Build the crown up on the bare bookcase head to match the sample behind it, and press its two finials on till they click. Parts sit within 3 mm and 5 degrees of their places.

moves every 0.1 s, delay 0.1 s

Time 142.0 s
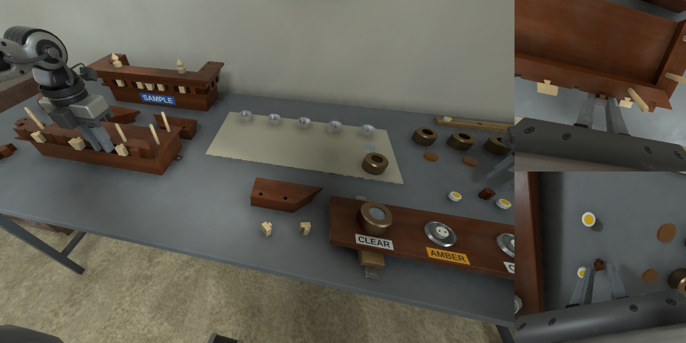C546 R633599333498600509483491598024e617535259 L406590353501600501598499479019e380529285 E512546

L500505500
L500504501
L500502501
L500501500
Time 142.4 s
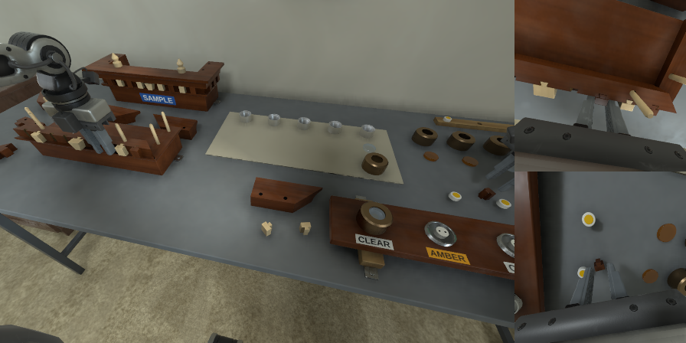C546 R633599333498600509483491598024e617535259 L406592353501600501598499479019e380529285 E512546

hold
hold
R500500500500504500500 L500500500500500500510
R500500500499509500509 L500500500500500500505
R501501500499515501500 L500496500
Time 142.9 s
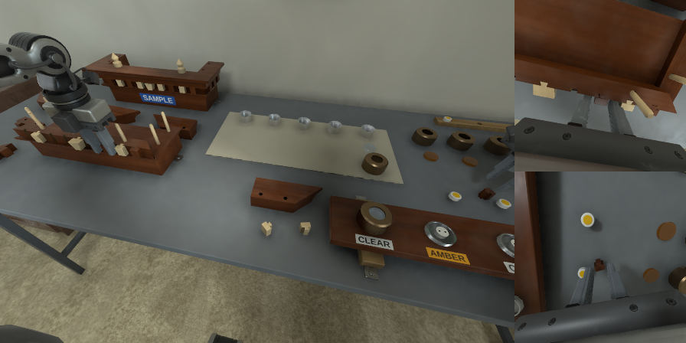C546 R633599333499600508489492599033e617535259 L406592353501600501598500479028e380530285 E512546

R501501501499521502500 L500491500
R501502500498527502500 L500484500
R500502500498531502500 L501478500e500493498
R501502500498532501500 L504475499500501500500e501492500
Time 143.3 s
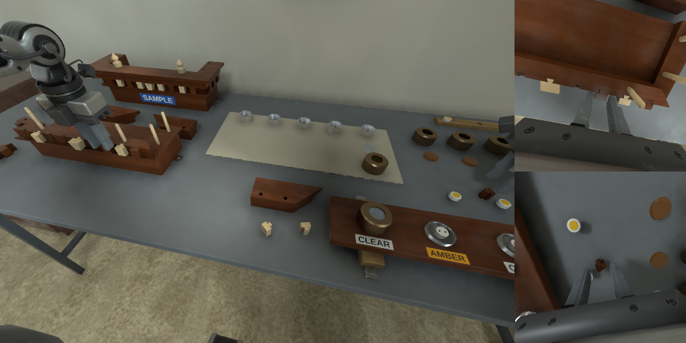C546 R634599333499600506528494596033e616535261 L406585353501600501598499479024e380528284 E512546

R502502500498533501500 L509474496500502500500e501492500
R501502500498533501500 L518481492500504501500
R501502500498533501500e497498505 L528489488500506501511
R501502500498533501500 L538496485500509500500
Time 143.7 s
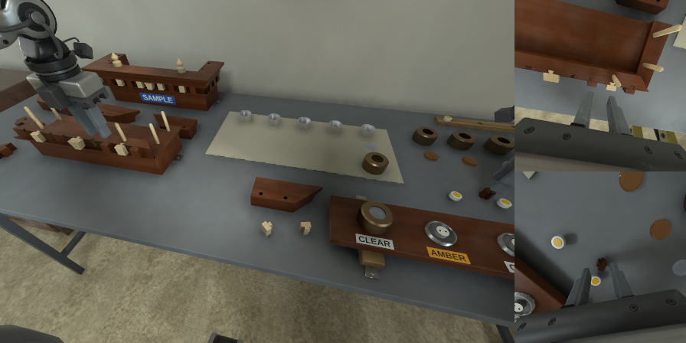C546 R634600333500600503571498570033e615535263 L414577349500600502596501473034e381525284 E512546

R501502500498533501500 L544502482499510500500
R501504500498530501500 L547506480499510500500
R501506500499527500500 L548506480500511500500
R501510500499521500500 L547507480500511500500
